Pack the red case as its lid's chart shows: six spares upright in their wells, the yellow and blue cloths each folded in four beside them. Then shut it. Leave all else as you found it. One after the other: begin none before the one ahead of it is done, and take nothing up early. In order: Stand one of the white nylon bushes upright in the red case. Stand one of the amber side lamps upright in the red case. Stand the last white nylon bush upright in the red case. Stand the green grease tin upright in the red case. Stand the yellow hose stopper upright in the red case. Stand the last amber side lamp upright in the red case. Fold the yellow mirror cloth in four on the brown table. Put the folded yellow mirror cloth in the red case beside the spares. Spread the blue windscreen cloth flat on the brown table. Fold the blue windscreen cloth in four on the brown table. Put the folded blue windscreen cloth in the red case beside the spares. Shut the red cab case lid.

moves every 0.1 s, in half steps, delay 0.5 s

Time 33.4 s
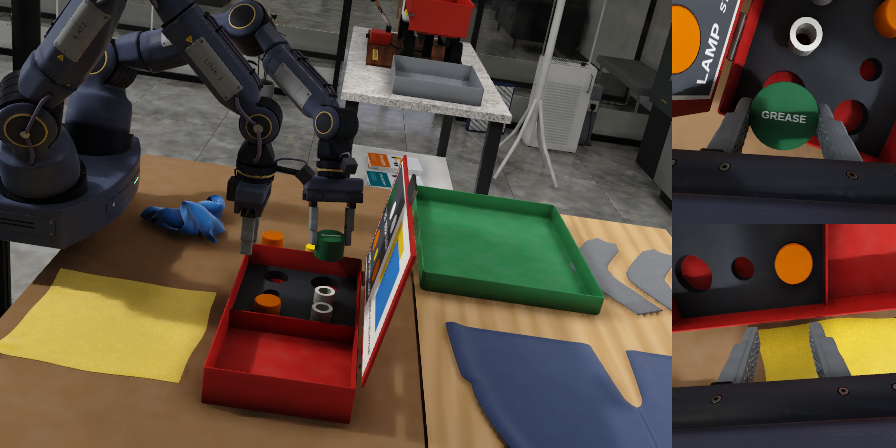C523 R480659569500600500492500400045e425544570 L518668599508594467402500479057e464582673

R498498501
hold
hold
L498498501
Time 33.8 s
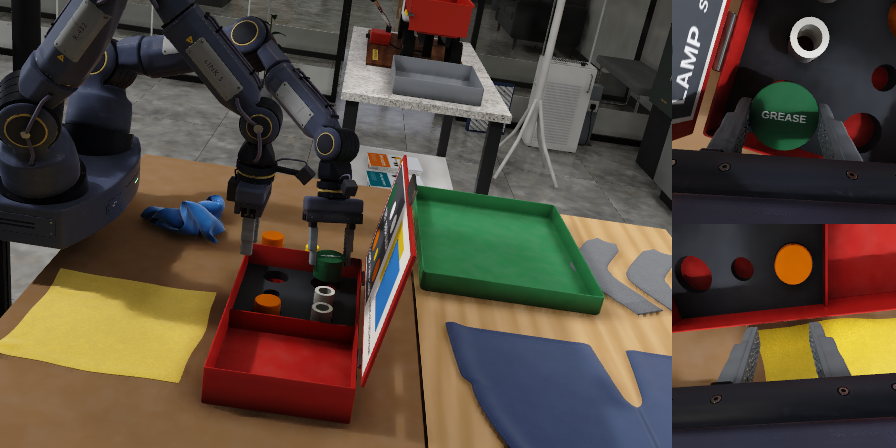C523 R480659569500600500492500400045e425544570 L519678597506594466402499480057e466589669

L498500501
L498504501
L498508501
L498510501
L498508501
L499508503
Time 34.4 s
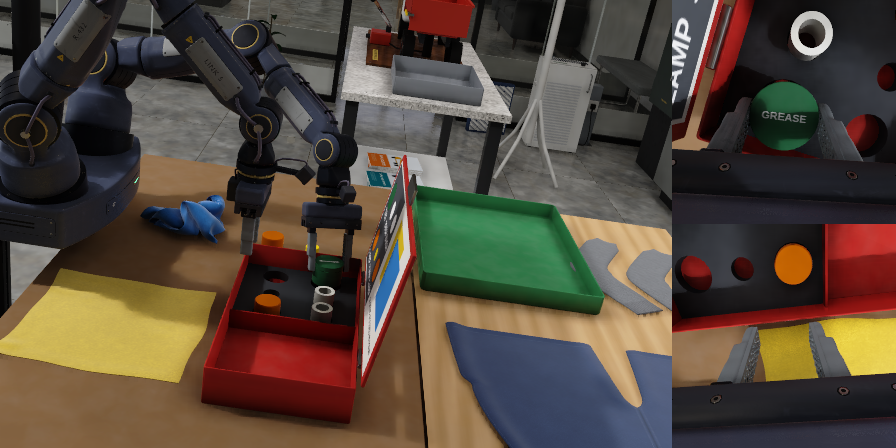C523 R480659569500600500492500400045e425544570 L519680597506594466402499480057e466591668

L499508503
L498510501
L498510501
L498506501
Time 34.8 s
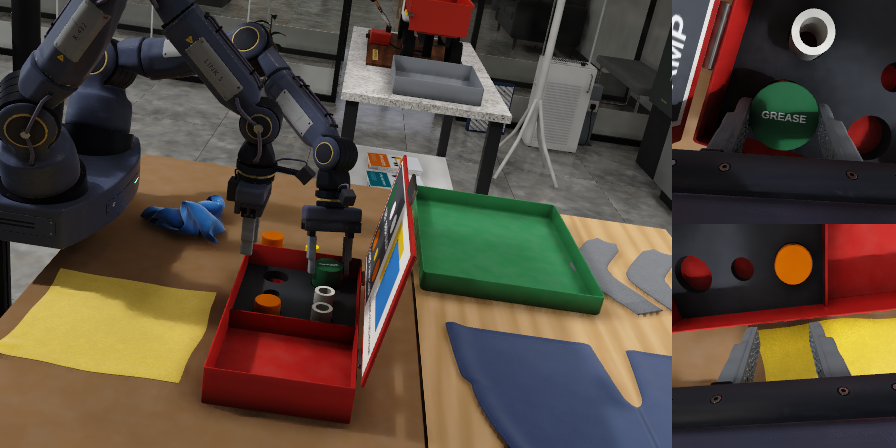C523 R480659569500600500492500400045e425544570 L519682597506594466402499480057e466592668

hold
L497498502
hold
hold
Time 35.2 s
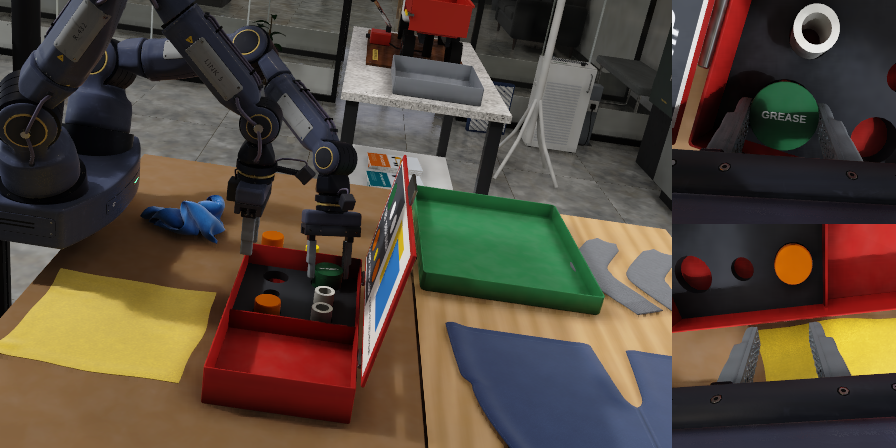C523 R480659569500600500492500400045e425544570 L519684597506594466402499480057e467594668

R498498501500500500509 L498498501500500500510
L498498501500500500508
hold
hold
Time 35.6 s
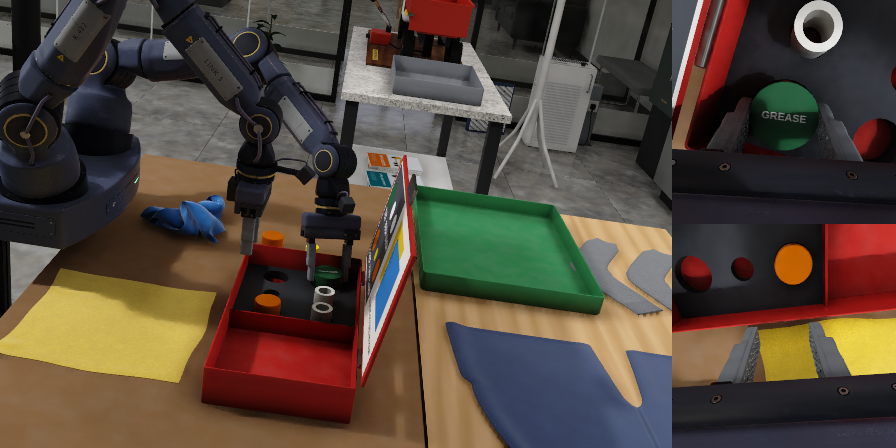C523 R480659569500600500492500400045e425544570 L519685597506594466402499480057e467594668

hold
hold
hold
hold
hold
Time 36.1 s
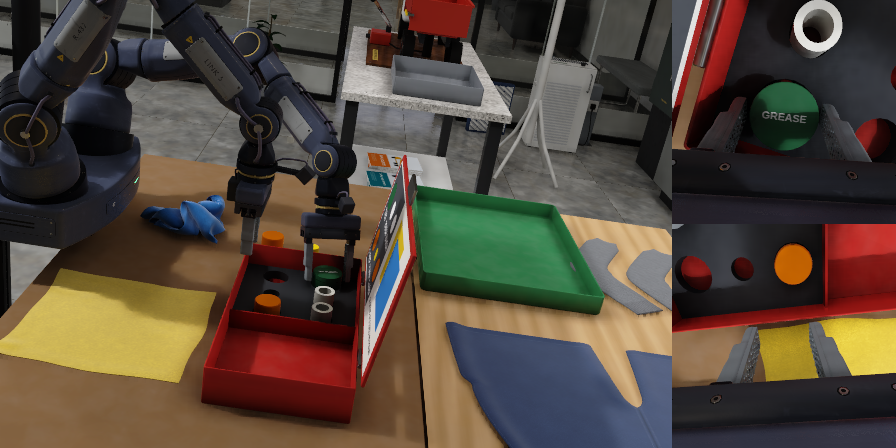C523 R481659569500600500492500400051e425544570 L519686597506594466402499480065e467594668

hold
L498482501
L498456501
L496436505499498498500
L493430514502496499500
L487440532504490502500
L482460553504478507500
L477476570504468507500
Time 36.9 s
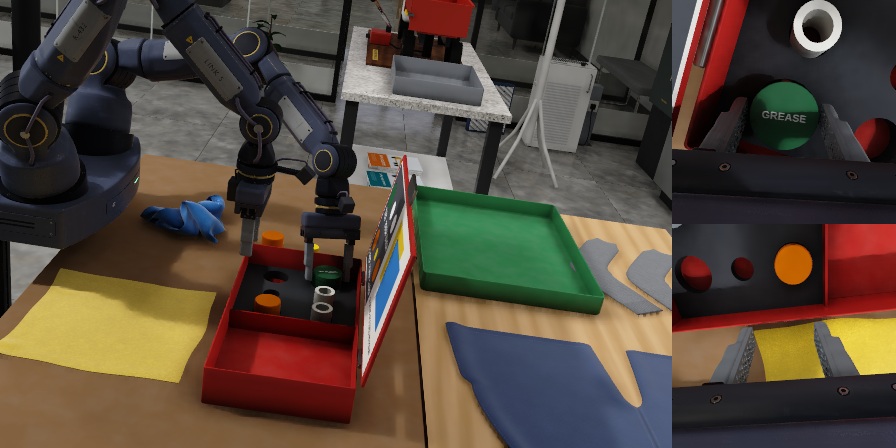C523 R481659569500600500492500400054e425544570 L519684597506594466402499480065e467594668

L471484581507464507500
R505502516 L469488585507464507500
R520506537 L469488585507464507500
R532512560 L469488585507466510500
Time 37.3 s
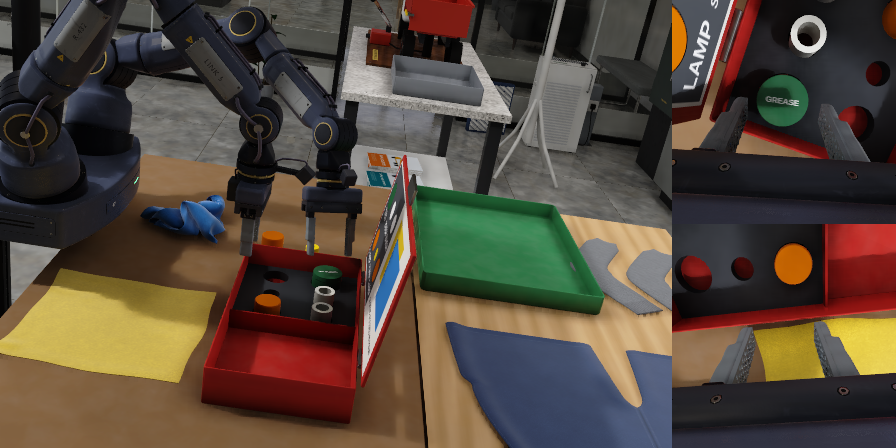C523 R480659569500600500492500400054e425544570 L518671600508594468403500476065e464583671

R542518575 L470488586507466510500
R547520586 L470490586508464509500
R547520586 L469488585507464507500
R547522584 L468488583507466507500
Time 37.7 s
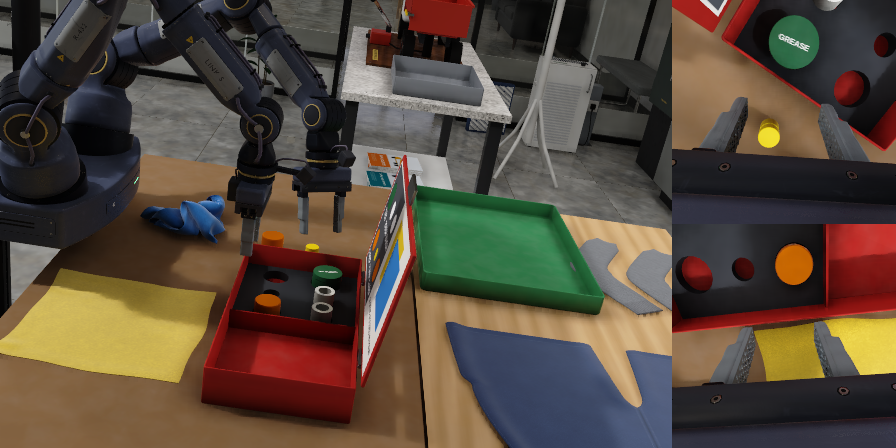C523 R481659570500600500492500400054e426544571 L513667616510596474412497453065e459570679

R546524582 L468488583507466507500
R547526584 L468488583508466509500
R549526585 L468488586508464509500
R547526584 L469488585508464509500
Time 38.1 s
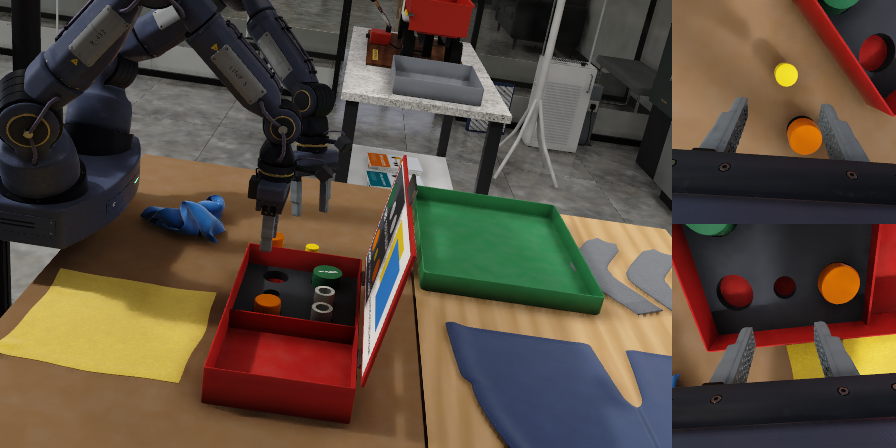C523 R490663585500600500492500400054e434549580 L507665635510598481428494431065e453561686

R544528579 L470488582507466507500
R539526570 L469488580507466507500
R530520557 L467488581507464507500
R519512536 L470488572507468507500
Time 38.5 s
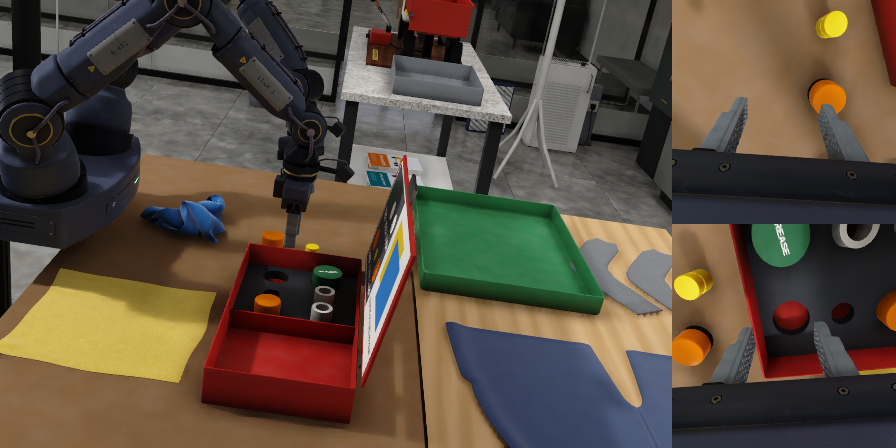C523 R500668603499600500492500400054e442558591 L500663652508599489448495415065e446553692

R507506514 L476490559504474507500
R501500502 L484494537503484505500
hold
L497498502
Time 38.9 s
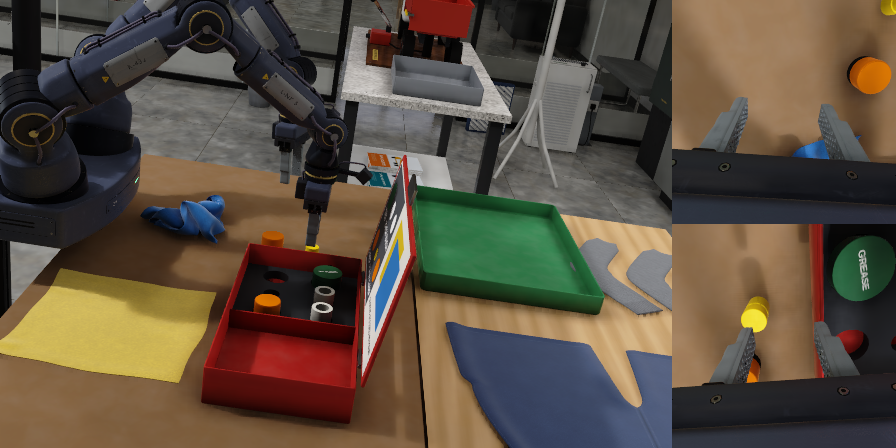C523 R510674620499600500492500400054e449570602 L494661671505600496473497404065e439548697

hold
hold
hold
hold
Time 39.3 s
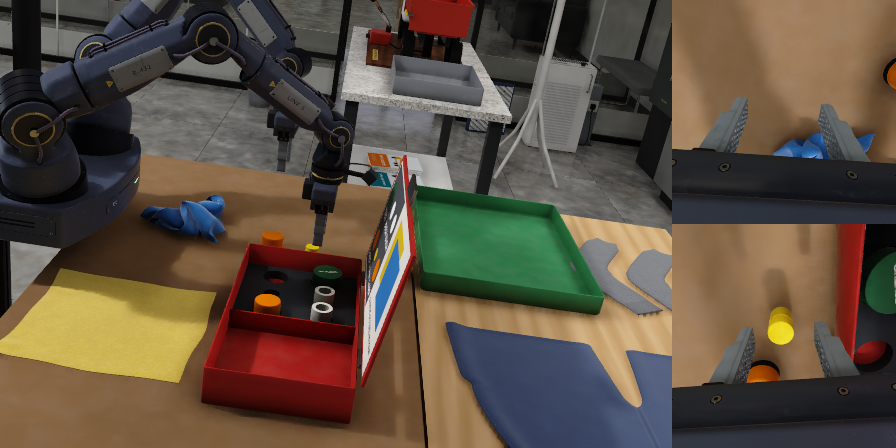C523 R513676625500600500492500400054e451574605 L489659684501600499492499400065e435546701

R499498496 L498498497
hold
L498498497
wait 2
R491514504
R484530508
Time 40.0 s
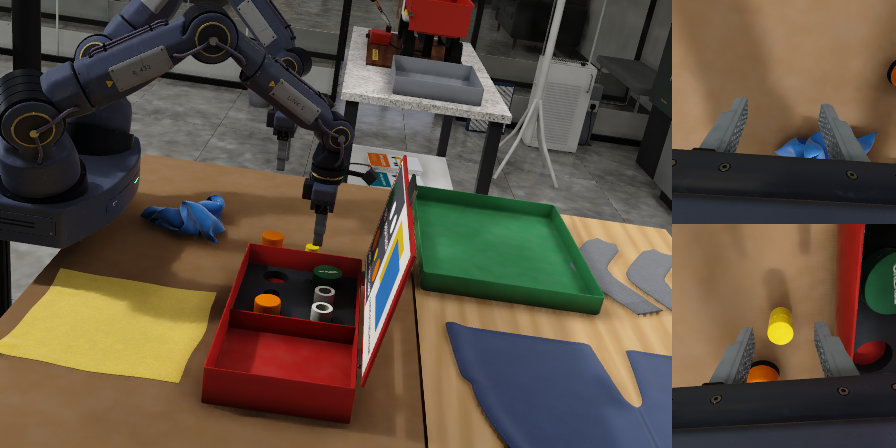C523 R513676625500600500492500400054e451574604 L489659684500600500492500400065e435546700

R484538508
R489538505499498498500
R491534501
R494528499
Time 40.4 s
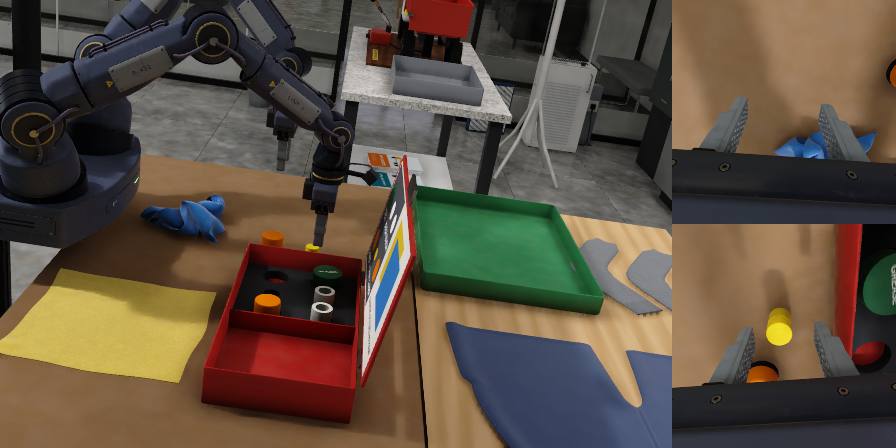C523 R513676625500600500492500400054e451574604 L489659684500600500492500400065e435546700

R499514498
hold
hold
hold
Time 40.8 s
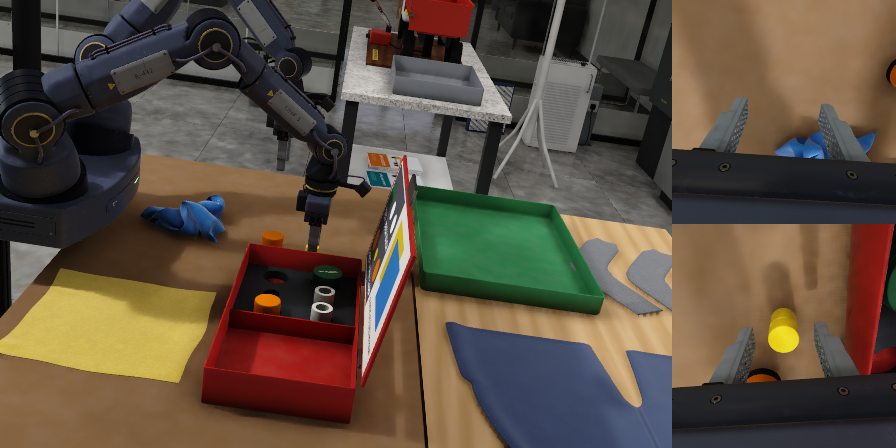C523 R511685626500600500493500400054e452577606 L489659684500600500492500400065e435546700

R497498499500500500460
R497498499500500500460
R499498498500500500460
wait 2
R497498499500500500460
hold
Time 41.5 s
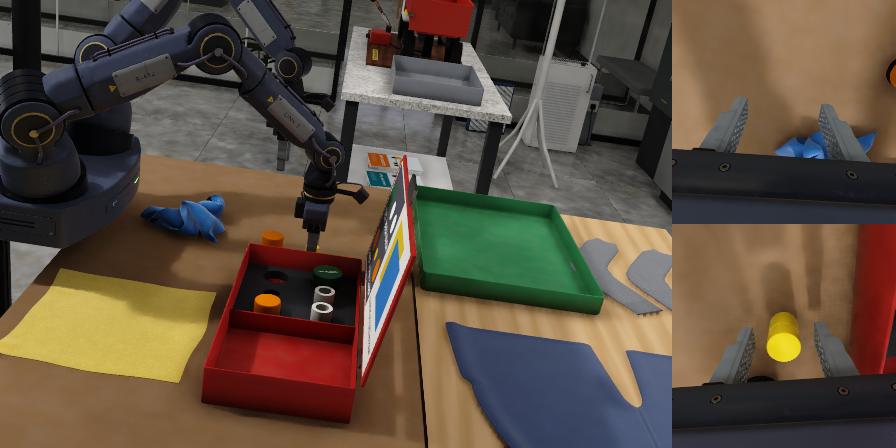C523 R511687627500600500493500400054e453579607 L489659684500600500492500400065e435546700

hold
hold
hold
hold
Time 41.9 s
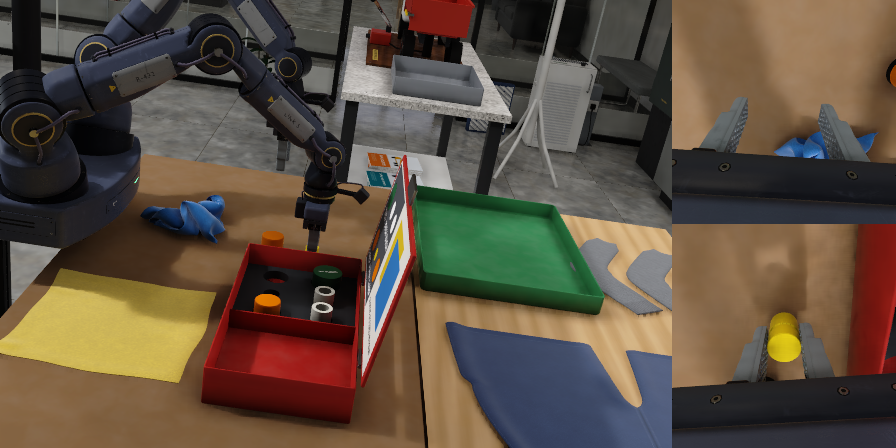C523 R511687626500600500493500400027e453579607 L489659684500600500492500400065e435546700

hold
R499472498 L499504477500510500509
R499442498 L501512454500522500500
R498426497 L502516437500532500500
R495426492 L502518430500536500500
R488434474 L501520425502536499500e532522472
R477448450 L503522424500536500500
R467466424 L502524427500538500500
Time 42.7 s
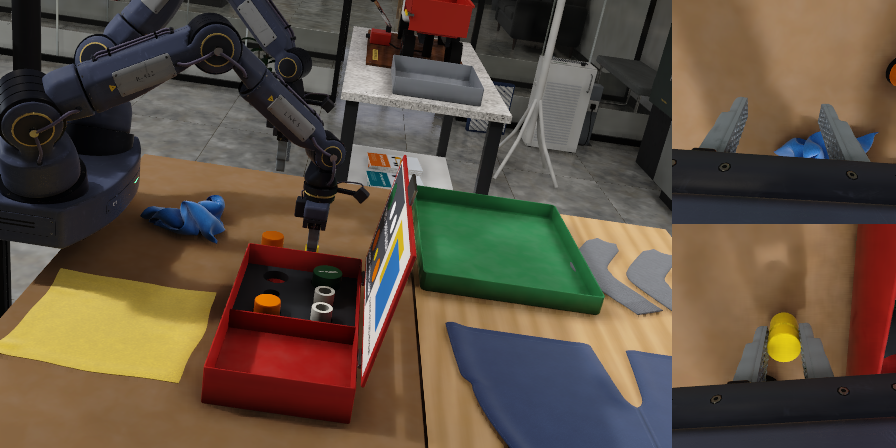C523 R511685627500600499493499400026e452578606 L489659682500600500490500401065e435546700

R462482405501500502500 L502524427500538500500
R459494398e480464444 L502524427499536498500
R458500399500498500500e479470447 L503526428499536498500
R456502400e481476445 L503528431500538500500
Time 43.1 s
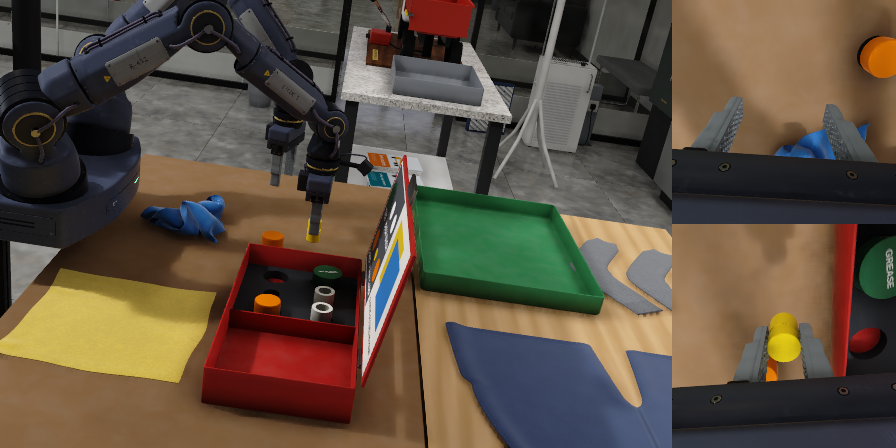C523 R510671624500600499493500400026e448568603 L490664668500600500465500406074e441549694

R460504402 L501526432500536500500
R465506418 L501522442500530500500
R472504439 L500518457499522498500
R485500469500498500500 L500510478499512498500
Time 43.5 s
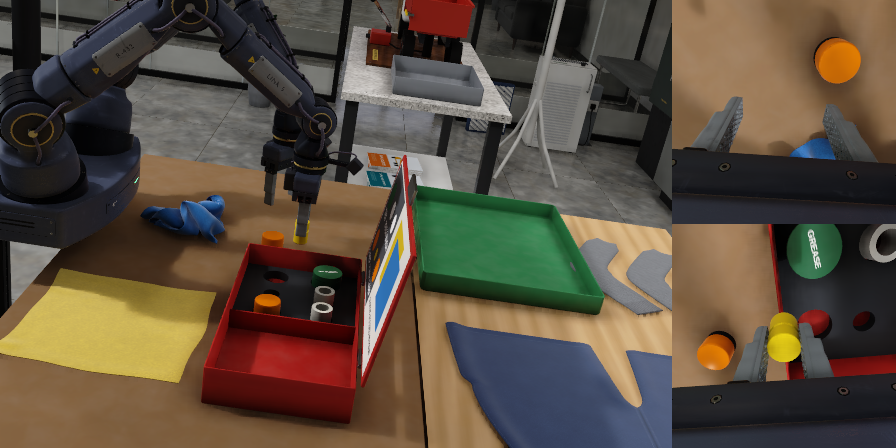C523 R503666606500600500493500400026e442558592 L491669652500600500441500419074e447555687

R493500490
hold
hold
hold
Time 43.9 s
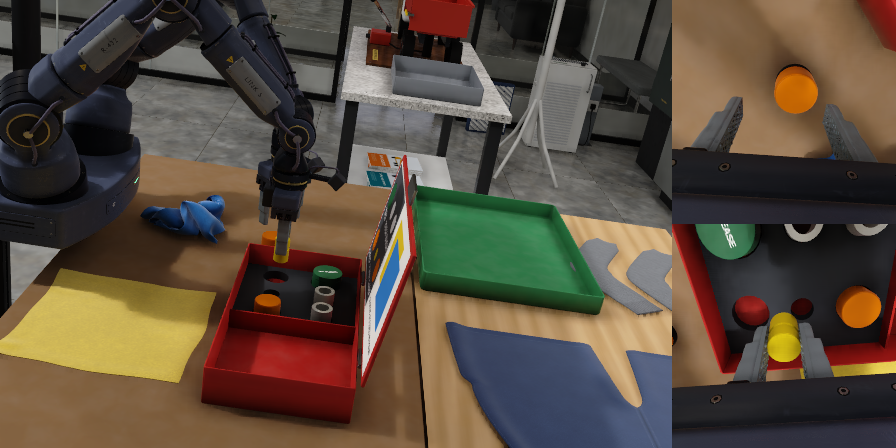C523 R494667586500600500494500400026e438553581 L492675638500600500422500437074e453562679

hold
hold
R499498503
L498498504
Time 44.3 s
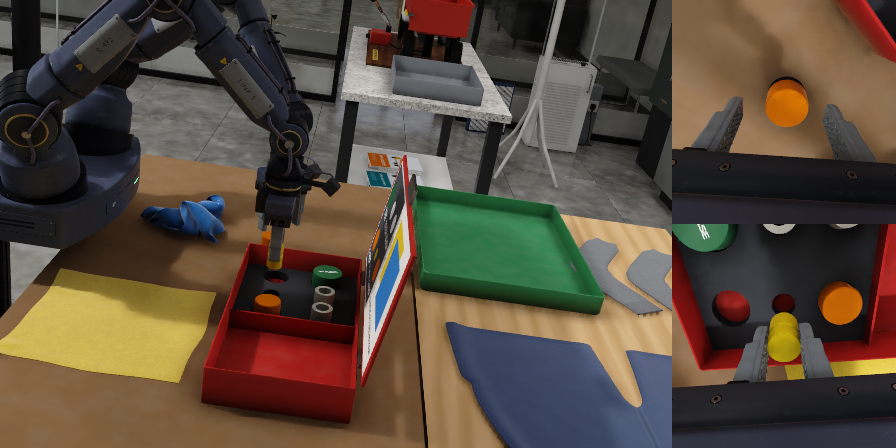C523 R493668582500600500495500400026e437553578 L492676635500600500419500442074e454563677

hold
L498500501
hold
R498508501 L494512502
R497524499 L486534507
R497538499 L483550511
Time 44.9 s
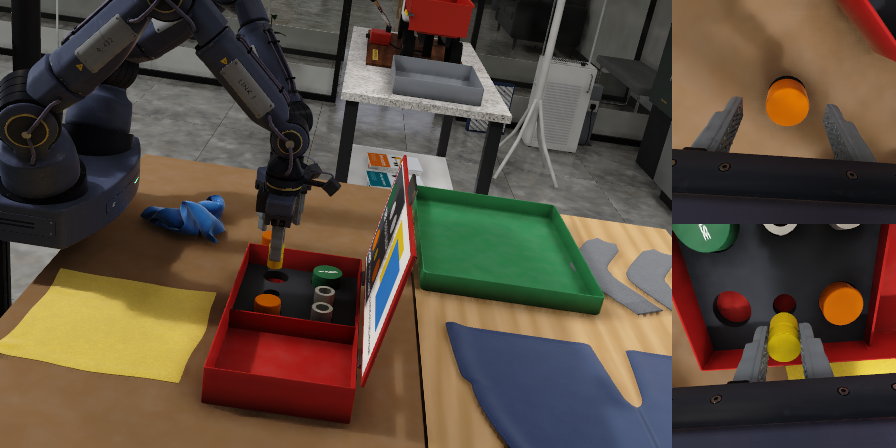C523 R493668582500600500495500400026e438553578 L492676636500600500419500441074e454563677

R498542501 L488548508500502500500
R498540501 L494534502
R498538501 L497516499
R497528499 L498502501
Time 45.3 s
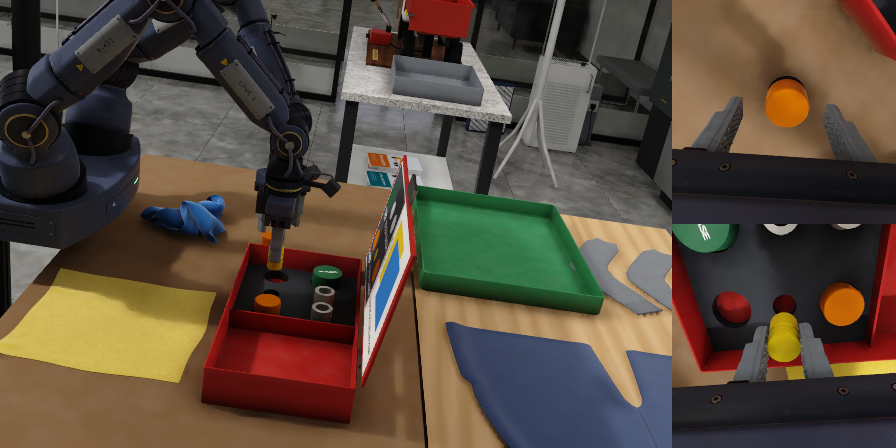C523 R493669582500600500495500400026e438553578 L491678636500600500419500441074e454563677

hold
hold
hold
R498500501 L498498501500500500460
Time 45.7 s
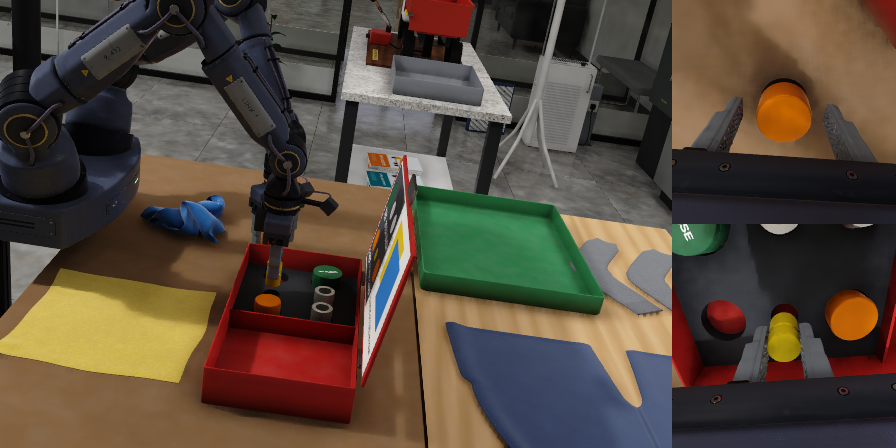C523 R493678582500600500495500400026e442558579 L489687637500600500418500442074e457568675

R498502501 L498498501500500500460
R498504501 L498500501500500500460
R498508501
R498510501
R497510499 L497498499500500500460
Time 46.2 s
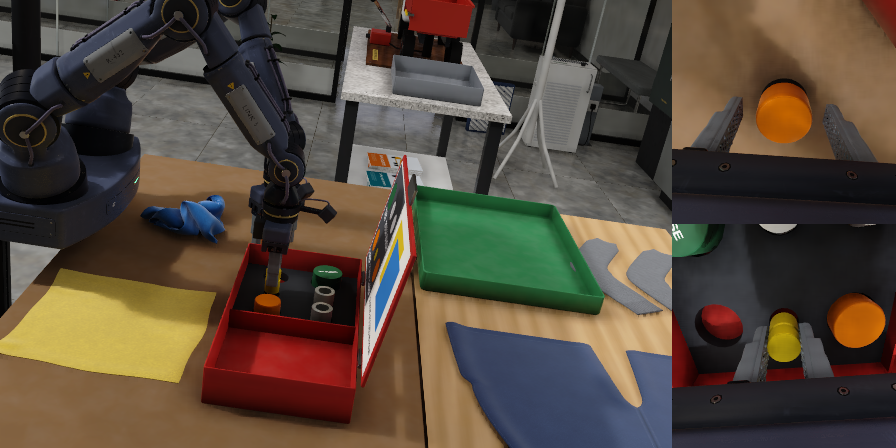C523 R493681582500600500495500400026e444560579 L489687637500600500419500442074e457568675

R497508499 L497498499500500500460
R498510501 L498498501500500500490
R498510501 L498498501500500500490
R498510501 L498498501500500500490
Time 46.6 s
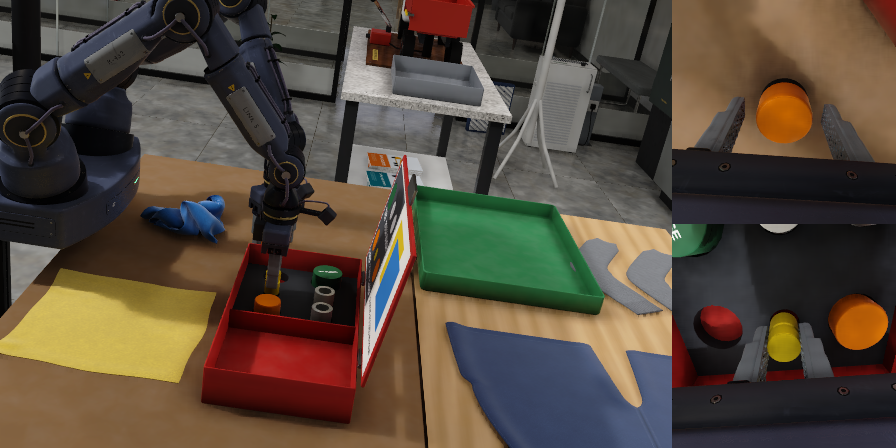C523 R493682582500600500495500400026e445561579 L489688637500600500418500442063e457568675

R498506501
hold
hold
hold
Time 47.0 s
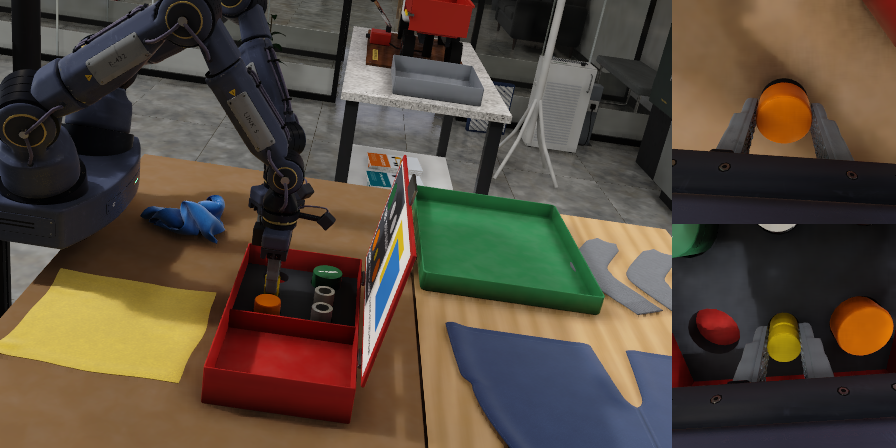C523 R493685582500600500495500400026e446562579 L489688637500600500418500442047e457568675

hold
hold
R498498501500500500510
R498498501500500500508
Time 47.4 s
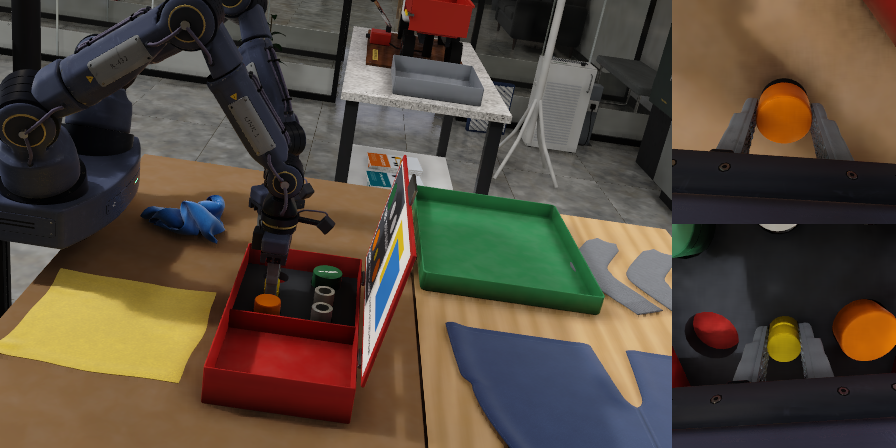C523 R493686582500600500495500400026e447563579 L489688637500600500418500442047e457568675

hold
hold
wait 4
R497484499 L500482500
R497458499 L500456500
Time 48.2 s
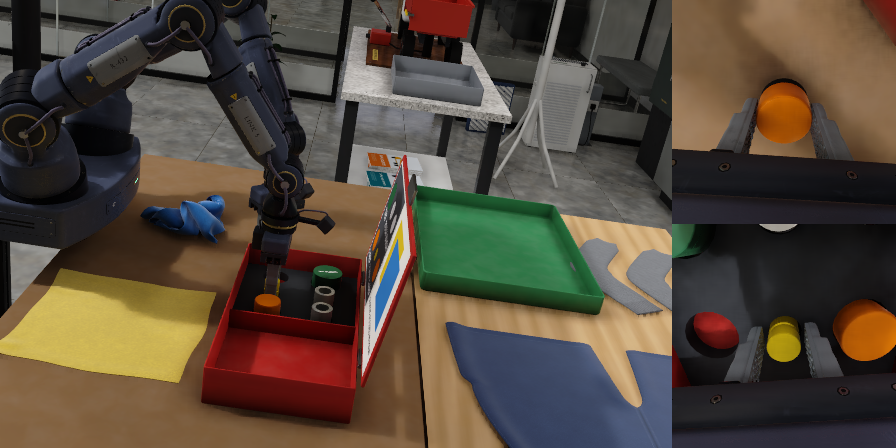C523 R493686582500600500495500400035e447563579 L489688637500600500418500442047e457568675

R495436496 L497434499
R491428489 L496422498
R479436471498502501500 L501428483
R465446446 L503438457500502500500
R454458425 L506458429
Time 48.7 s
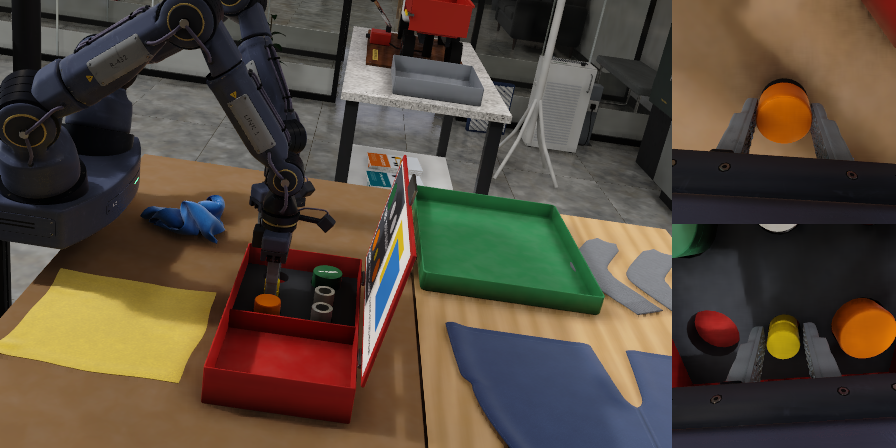C523 R493684582500600501495501400034e446563579 L490685637500600500419500442047e457567675

R445464412500502500500 L510476405500504500500
R444470410 L511492392500506500500
R443470413500502500500 L512500390499506498500
R450472423 L510506402499504498500
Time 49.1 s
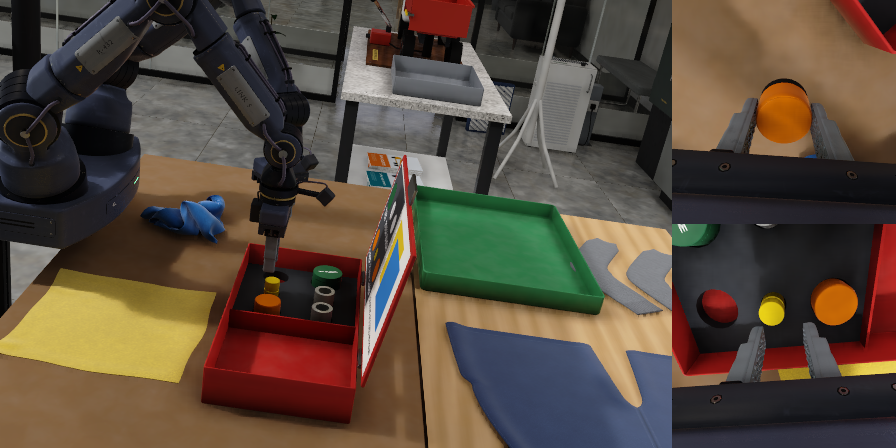C523 R490670578500600500494500400034e439554577 L490670634500600500418500442047e451560678

R458476436 L508508421499504498500
R471484459 L505506449
R487492487498502501500 L501500480
R496496501
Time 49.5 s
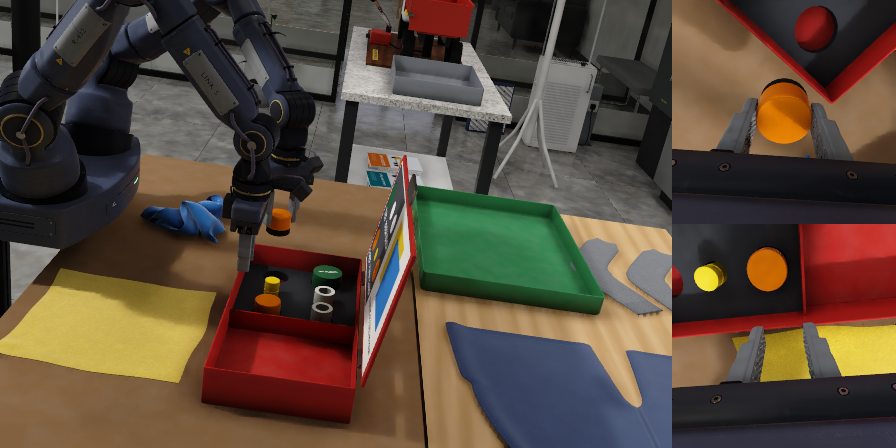C523 R479663559500600500493500400034e427546566 L492666614499600501416500445047e452563667

hold
hold
hold
L497518502
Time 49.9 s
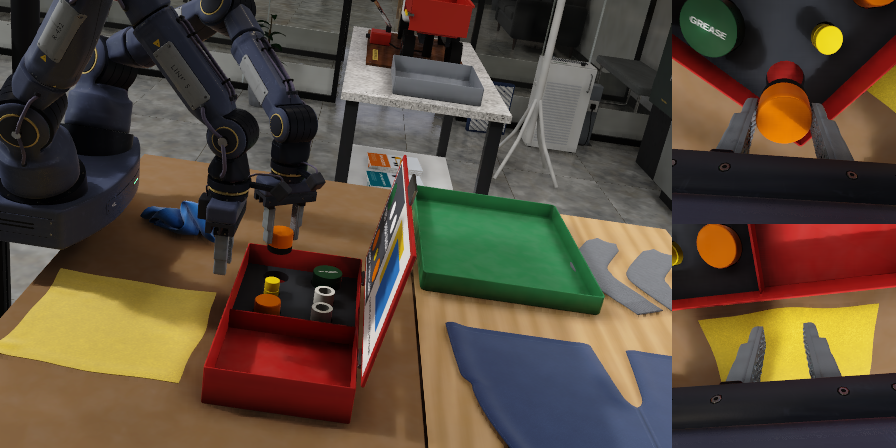C523 R471659547500600500492500400034e419543560 L494668599500600500415500447047e453571655

L498536504
L498546504
L497542502
L498540501
L499534503
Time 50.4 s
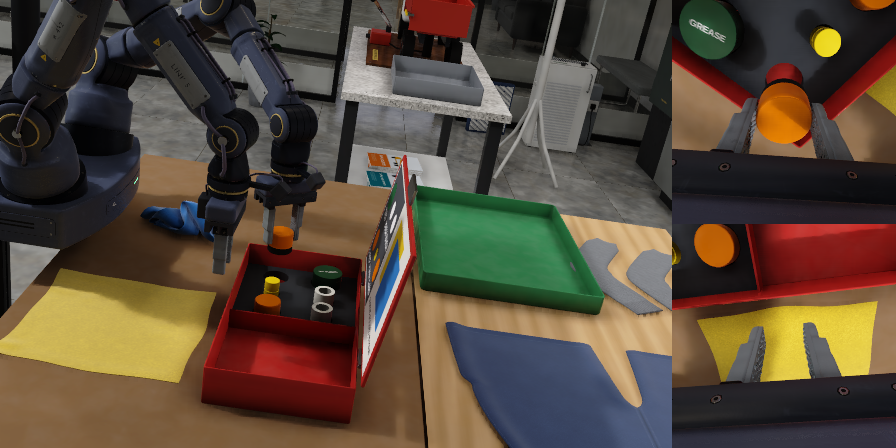C523 R471659547500600500492500400034e419543560 L494667599500600500415500447047e453571655

L499520503
hold
hold
hold
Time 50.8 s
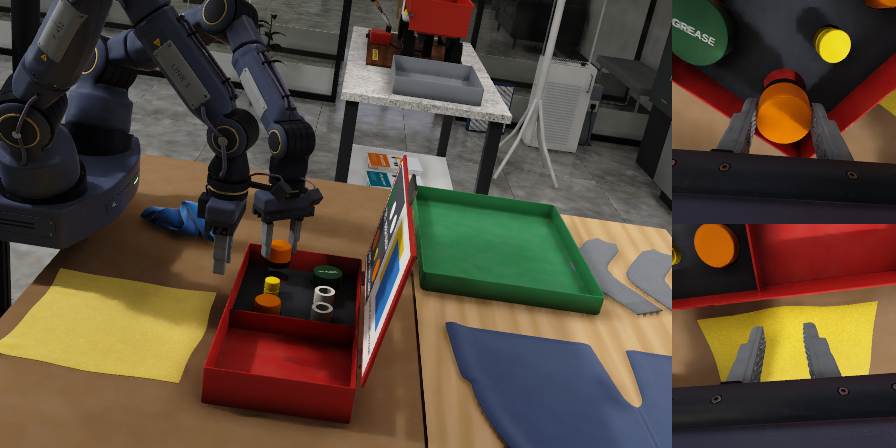C523 R471659547500600500492500400034e419543560 L494676599500600500415500447047e454575653

hold
hold
L498500501
L498502501
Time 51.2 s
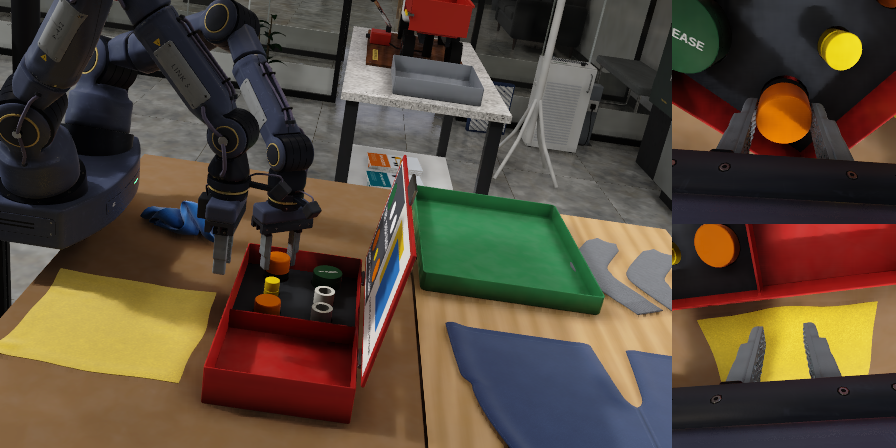C523 R471659547500600500492500400034e419543560 L494681599500600500415500447047e456578652

L498506501
L498508501
L498510501
L498510501
L499510503
L499508503
L497508502
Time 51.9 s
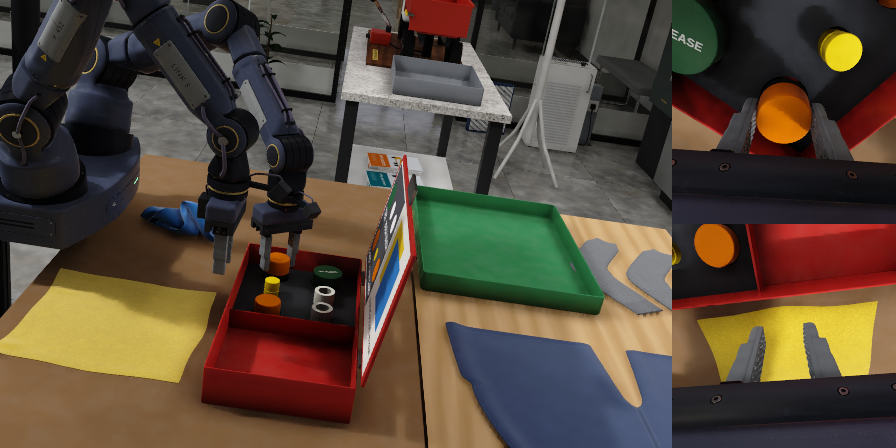C523 R471659547500600500492500400034e419543560 L494682599500600500415500447047e456579651

L497508502
hold
hold
hold
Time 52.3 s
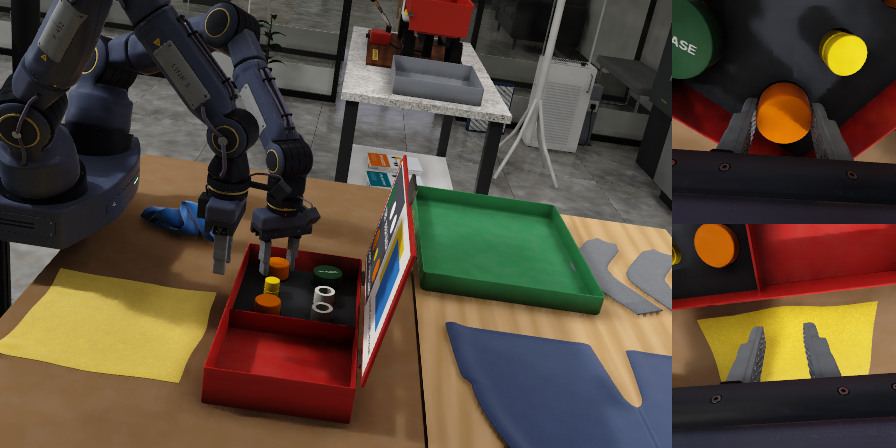C523 R471659547500600500492500400034e419543560 L494685599500600500415500447047e456580651

R497498517500488500520 L498500501500500500510
R492500532500476500500 L498500501500500500508
R491500542500470500500
R490500547500466500500
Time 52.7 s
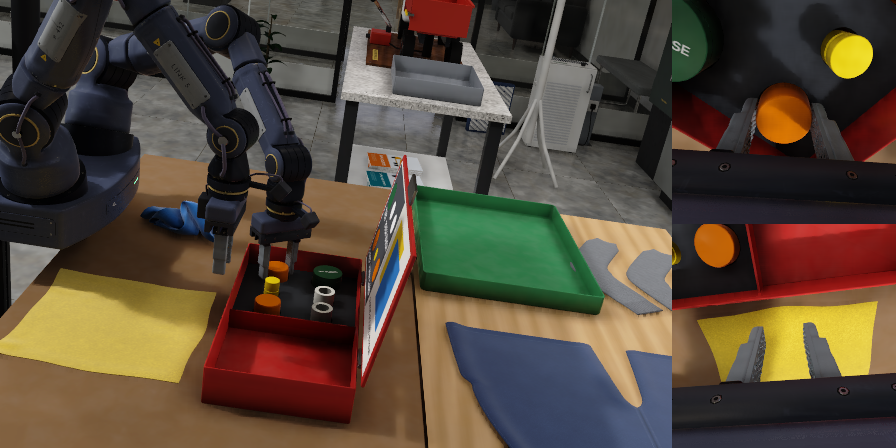C523 R471659547500600500492500400034e419543560 L494687599500600500415500447047e456581650

R488500548500464500500
R490498550500462500500 L499492503
R488500548500464500500 L499468503
R490500550500464500500 L497442502
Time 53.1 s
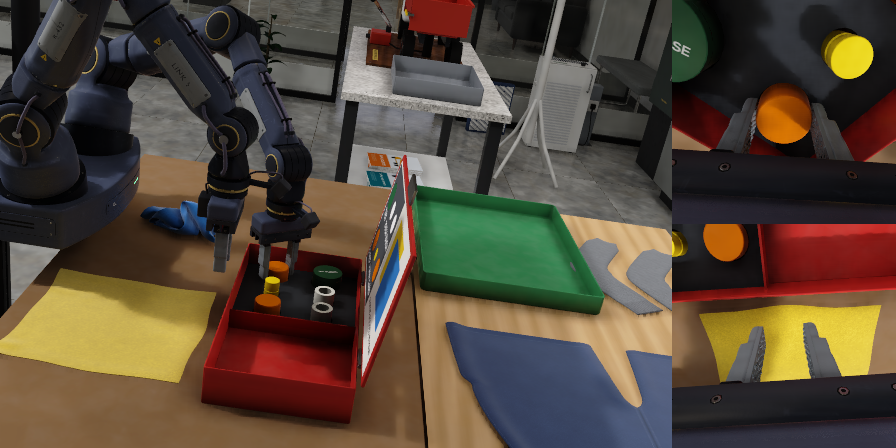C523 R471659550500600500500500400034e418542560 L494687599500600500415500447048e456581650

R488500548500464500500 L495428508
R490500550500462500500 L492428517498502501500
R490500550500462500500 L483444544498512501500
R490500550500464500500 L473462575501520502500
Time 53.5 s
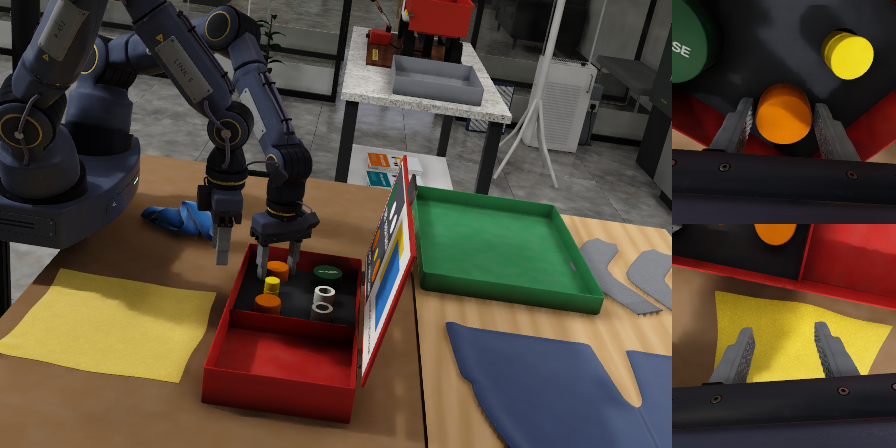C523 R469659560500600500526500404054e417541562 L494686599500600500415500447055e456581650

R488500551500464500500 L464476595501526502500
R488500548500464500500 L461484602500526500500e488454584
R488502548502464499500 L461488604500526500500
R488502548502464499500 L462488606500528500500
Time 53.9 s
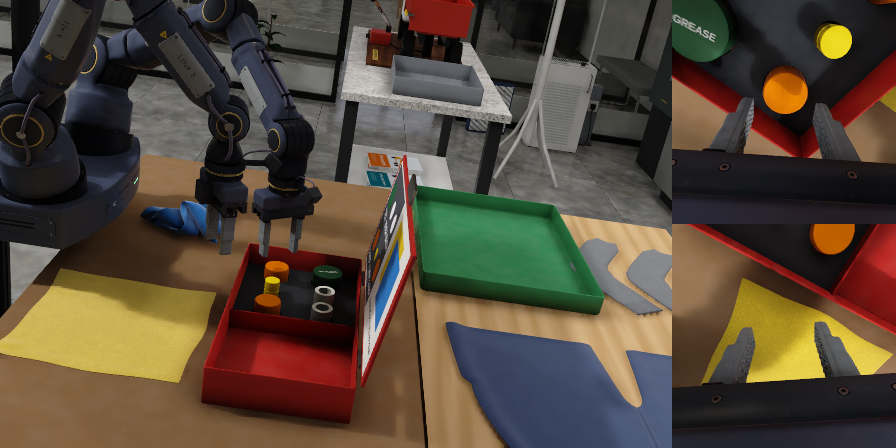C523 R467660570500600499552500414054e417541564 L493673600500600500415500448055e454573655

R488500548500462500500 L460488607500528500500
R490500550500462500500 L460488607501528502500
R488502548500464500500 L461488604501526502500
R490502547500464500500 L461488604501526502500
